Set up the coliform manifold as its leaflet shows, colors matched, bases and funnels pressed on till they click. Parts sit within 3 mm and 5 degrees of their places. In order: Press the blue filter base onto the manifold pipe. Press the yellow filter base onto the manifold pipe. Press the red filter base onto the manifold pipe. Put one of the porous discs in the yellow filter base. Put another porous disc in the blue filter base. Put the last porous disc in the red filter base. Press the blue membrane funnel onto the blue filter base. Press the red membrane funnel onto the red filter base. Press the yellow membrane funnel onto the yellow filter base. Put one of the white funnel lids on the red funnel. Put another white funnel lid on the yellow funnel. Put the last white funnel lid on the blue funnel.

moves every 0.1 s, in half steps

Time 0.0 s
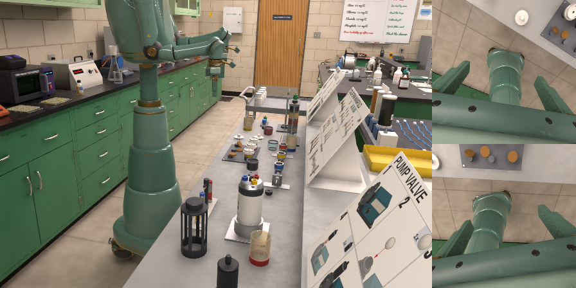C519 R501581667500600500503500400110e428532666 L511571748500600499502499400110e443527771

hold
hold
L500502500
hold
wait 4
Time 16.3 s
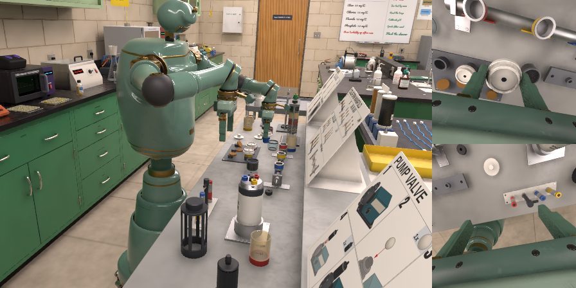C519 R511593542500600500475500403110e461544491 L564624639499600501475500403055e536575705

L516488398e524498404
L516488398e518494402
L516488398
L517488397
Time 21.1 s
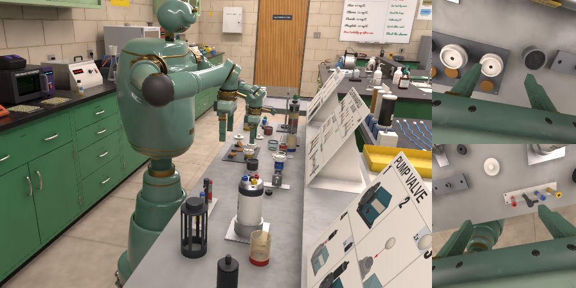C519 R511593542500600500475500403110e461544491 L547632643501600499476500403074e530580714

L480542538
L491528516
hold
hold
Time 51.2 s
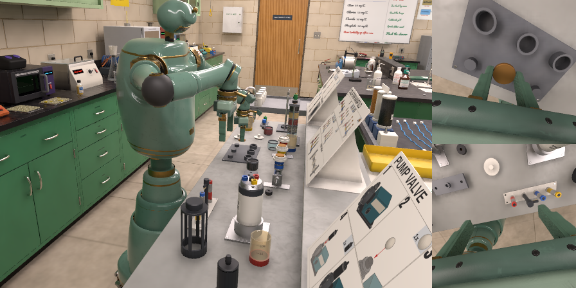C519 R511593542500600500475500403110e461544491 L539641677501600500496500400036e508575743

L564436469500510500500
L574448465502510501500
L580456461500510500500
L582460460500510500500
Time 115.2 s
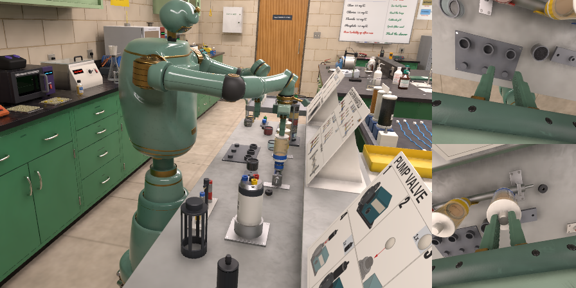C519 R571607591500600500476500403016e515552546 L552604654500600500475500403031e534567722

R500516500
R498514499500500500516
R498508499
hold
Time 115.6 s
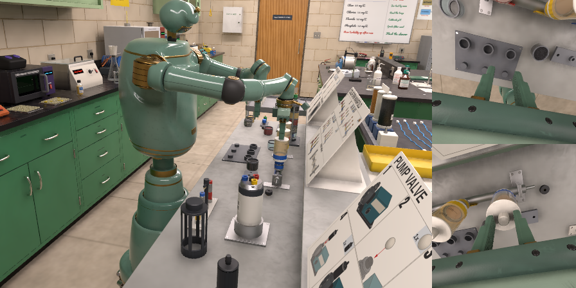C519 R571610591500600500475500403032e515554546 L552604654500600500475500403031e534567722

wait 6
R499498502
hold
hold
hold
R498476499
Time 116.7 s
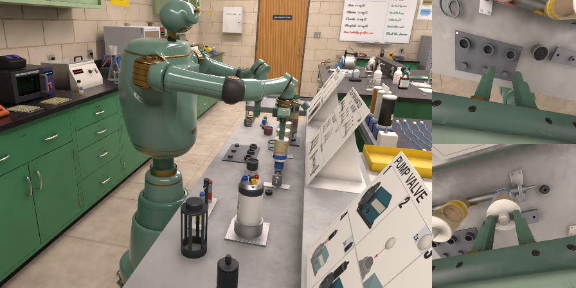C519 R571609591500600500475500403032e515553546 L552604654500600500475500403031e534567722

R494454498500500500507
R469450492
R438458487500500500510
R418468481e476482434
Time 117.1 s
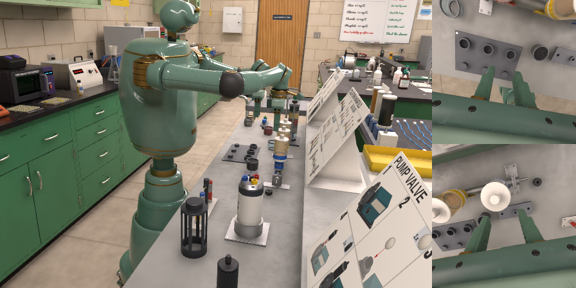C519 R562599589501600500476500403047e513547539 L552604654500600500475500403031e534567722

R409476479499500502509
R406482480
R405482481500500503509
R406482480
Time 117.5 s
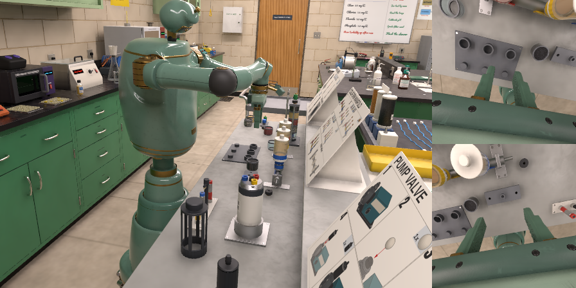C519 R542595585501600500476500403065e506543524 L552604654500600500475500403031e534568722

R411482480500500503505
R424486485e472486463
R442490488e480494476
R469494492
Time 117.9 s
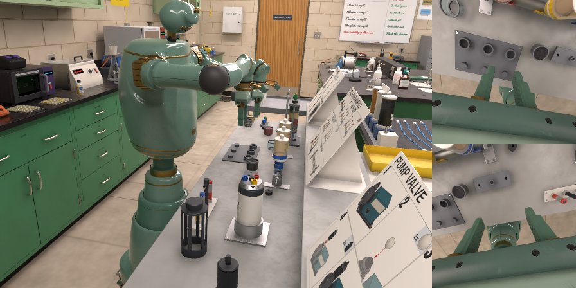C519 R528592582501600500476500403070e499540516 L552604654500600500475500403031e534568722

hold
R497500500
hold
hold
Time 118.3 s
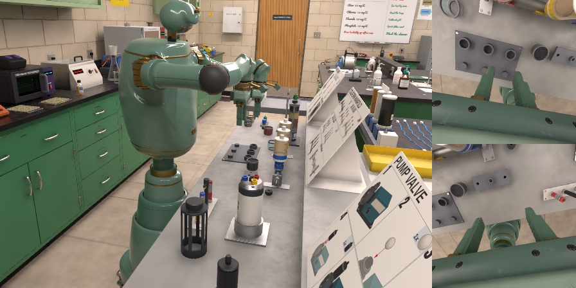C519 R527592582500600500476500403070e499540515 L552604654500600500475500403031e534568722

hold
hold
hold
hold
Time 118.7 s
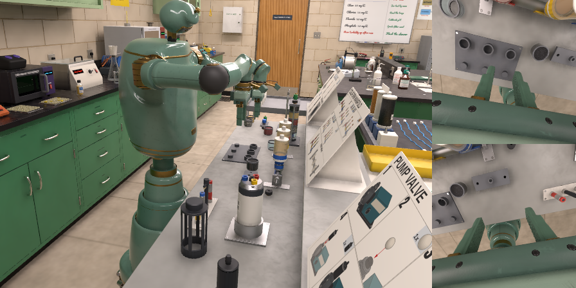C519 R527592582500600500476500403070e499540515 L552604654500600500475500403031e534568722

hold
hold
hold
hold
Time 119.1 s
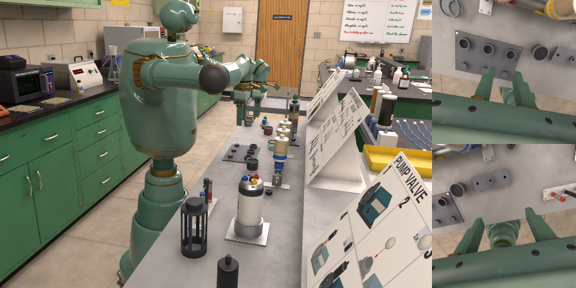C519 R527592582500600500476500403070e499540515 L552604654500600500475500403031e534568722

done
